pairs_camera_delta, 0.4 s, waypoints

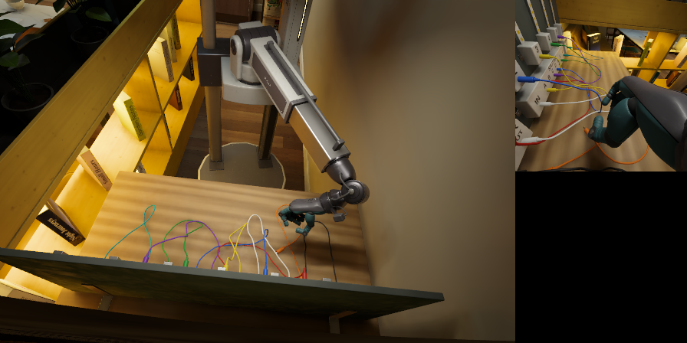R 107 185 815, -33 85 40, -87 -44 22, 9, tips 18 28 104, 18 68 105, 6 36 87, -9 31 79, -18 32 70. Base. Camera 899, 9 -58 -81

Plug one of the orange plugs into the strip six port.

position x=-15 y=+71 z=+84 rotation rx=+1.5 ry=+12.1 rz=+13.8 grip=+1 thumb thumb_x=+0 thumb_y=+0 thumb_z=+0 index index_x=+0 index_y=+0 index_z=+0 middle middle_x=+0 middle_y=+0 middle_z=+0 ring ring_x=+0 ring_y=+0 ring_z=+0 little little_x=+0 little_y=+0 little_z=+1 | base forward=+0 left=+0 turn_left=+0.0
